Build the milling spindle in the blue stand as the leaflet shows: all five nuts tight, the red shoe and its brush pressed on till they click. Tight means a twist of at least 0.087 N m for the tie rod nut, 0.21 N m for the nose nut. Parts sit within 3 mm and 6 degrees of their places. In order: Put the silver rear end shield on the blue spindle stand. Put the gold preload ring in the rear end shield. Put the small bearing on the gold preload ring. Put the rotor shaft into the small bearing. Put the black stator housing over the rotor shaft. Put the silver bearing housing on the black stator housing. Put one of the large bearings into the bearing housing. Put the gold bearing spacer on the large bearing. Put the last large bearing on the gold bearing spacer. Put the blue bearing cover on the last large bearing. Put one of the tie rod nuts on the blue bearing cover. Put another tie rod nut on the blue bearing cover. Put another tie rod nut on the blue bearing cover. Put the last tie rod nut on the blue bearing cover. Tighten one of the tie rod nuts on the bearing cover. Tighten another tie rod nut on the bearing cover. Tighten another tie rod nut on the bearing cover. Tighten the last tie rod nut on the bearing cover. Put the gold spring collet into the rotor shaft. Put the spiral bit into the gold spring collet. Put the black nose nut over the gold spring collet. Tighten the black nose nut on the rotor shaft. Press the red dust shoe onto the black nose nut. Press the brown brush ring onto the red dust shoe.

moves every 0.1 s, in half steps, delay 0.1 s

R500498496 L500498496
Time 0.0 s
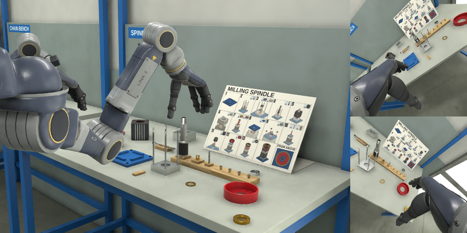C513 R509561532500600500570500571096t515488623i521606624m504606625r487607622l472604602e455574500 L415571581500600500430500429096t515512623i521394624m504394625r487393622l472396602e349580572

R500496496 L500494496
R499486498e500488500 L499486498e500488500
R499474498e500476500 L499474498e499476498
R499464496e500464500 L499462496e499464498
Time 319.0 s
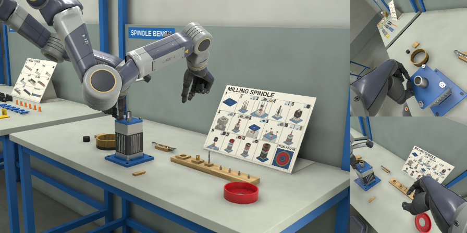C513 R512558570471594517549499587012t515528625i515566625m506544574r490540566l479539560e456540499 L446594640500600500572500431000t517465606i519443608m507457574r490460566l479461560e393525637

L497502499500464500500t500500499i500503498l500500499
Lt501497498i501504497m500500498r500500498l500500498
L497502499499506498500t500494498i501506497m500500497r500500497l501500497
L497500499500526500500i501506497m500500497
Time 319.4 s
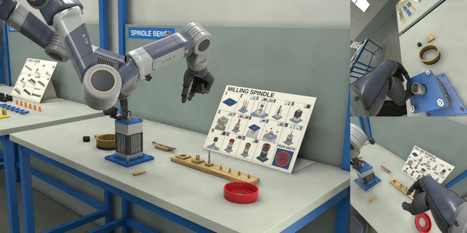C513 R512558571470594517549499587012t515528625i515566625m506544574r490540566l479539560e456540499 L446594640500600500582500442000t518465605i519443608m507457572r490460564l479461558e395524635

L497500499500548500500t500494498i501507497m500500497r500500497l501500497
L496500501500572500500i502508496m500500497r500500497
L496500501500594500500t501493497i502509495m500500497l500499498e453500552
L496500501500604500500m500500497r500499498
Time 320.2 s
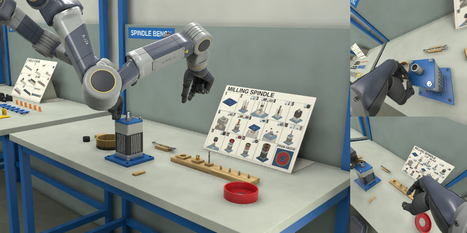C513 R512558570470594517549499587012t515528625i515566625m506544574r490540566l479539560e457540498 L446594640500600500466500406000t519464605i519444608m507456566r490459559l479460554e375520657

L496498501500602500500e443440558
L496500501499576498500t501496498i498505497
L497498503499538498500t502501500i496498500m500501501r501501501l500501501
L496498501500508500500t502503500i496497500
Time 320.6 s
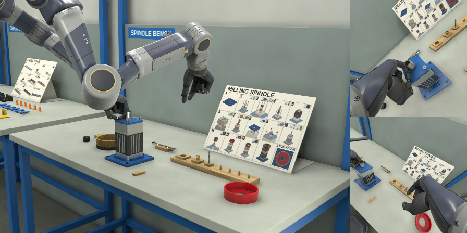C513 R512558570470594517549499587012t515528625i515566625m506544574r490540566l479539560e456540498 L446594640500600500422500438000t517464605i521444608m507456565r490459558l478459553e366511665

L495498504500494500500t501504500i498497500
L494498502499474498500t500506502i499496500e512512491
L495498504501452497500t500502500
L498498501500428500500i499498499
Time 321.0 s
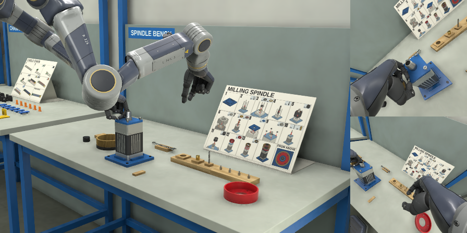C513 R512558570470594517549499587012t515528625i515566625m506544574r490540566l479539560e456540498 L446594640500600500430500429005t518468606i519440609m507457566r491459559l478460553e367512665

L499498498500406500500i499497499m500500502r500500502l501500502e556550445
L499500496500396500500t500500501i499498499m500500505l500500503
L499500496500392500500t499500501i500502500m499500508r499500506l500501506e568536432
L497500497500392500500t499496501i500505500r499500506
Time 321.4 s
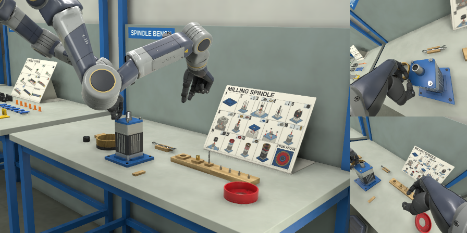C513 R512558570470594517549499587012t515528625i515566625m506544574r490540566l479539560e457540499 L446594640501600500503500400006t518468606i518438608m507457571r491460562l478460557e380524650

L497498497501394502500e567512432
L495500498501394502500t500496500i501505500
L497500499502394499500t500501500i500505500
L497502497500426500500t500503500i500505500
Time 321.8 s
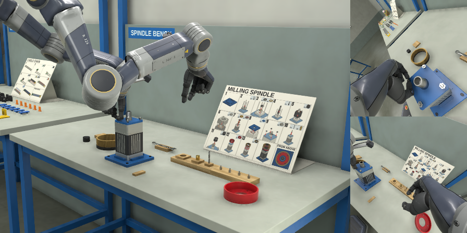C513 R512558570470594517549499587012t515528625i515566625m506544574r490540566l479539560e456540498 L446594640500600500567500426000t517464606i519443608m506457574r490459566l478461560e390525640

L497502499500470500500t501500499i501502498r500500499
Lt501494497i501506496m500500498r500500497l501500498
Lt501488494i502510493m500500497
L497498499r500500497l501499497
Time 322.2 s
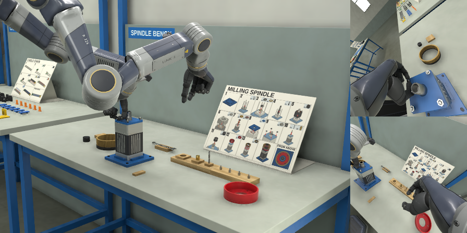C513 R512558571470594517549499587012t515528625i515566625m506544574r490540566l479539560e456540499 L446595640500600500583500444000t518464605i519444607m506457572r490459564l479461558e395525634

Lt501489495i502512493m500500497r500500497
L498498501500512500500m500500497l501500497e497494510
L496498501500548500500m500500497r500500497l500500498
L497498503500582500500m501500497l500500498
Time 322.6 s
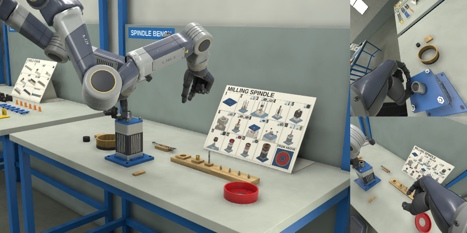C513 R512558570470594517549499587012t515528625i515566625m506544574r490540566l479539560e456540498 L446594640500600500573500431000t516464606i522445607m506457568r490460561l479461555e393525637

L495498504500596500500t503489494m501500497r500499497l500500498e451502551
L494498502500598500500
L497498503500598500500m500500497r500499497l500499498e445486559
L497498503500596500500
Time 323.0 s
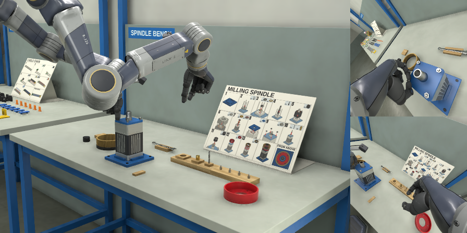C513 R512558570470594517549499587012t515528625i515566625m506544574r490540566l479539560e456540498 L446594640500600500508500400000t516464606i523446608m507457565r490459558l479460553e381524649

L497498503502596499500e443468560
L499498503502596499500t504489494m500499499r500499499l500499499
L499498503500596500500e446448556
L496498501500586500500t502492496i498508495
